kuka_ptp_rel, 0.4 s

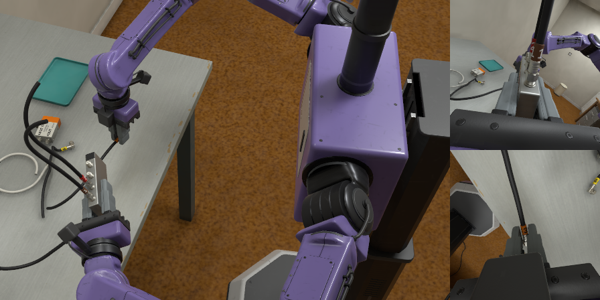R joints 112 17 57 84 -42 -80 14, 540 -61 948, 0 1 -100, 91 -42 0, 12. L joints 134 75 29 108 38 -58 99, 505 208 1108, 29 -96 0, -90 -27 35, 24. Torso joints 764. Camera 231 833 2049, 4 -63 -78, -99 -11 4

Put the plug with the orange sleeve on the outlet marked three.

R: PTP_REL {A1 8.87, A2 0.89, A3 -3.35, A4 -4.85, A5 11.85, A6 -7.84, A7 18.03}
R: GRIP(0.0)
L: PTP_REL {A1 -5.40, A2 -12.24, A3 3.66, A4 0.15, A5 11.14, A6 0.11, A7 14.75}
L: GRIP(0.4)
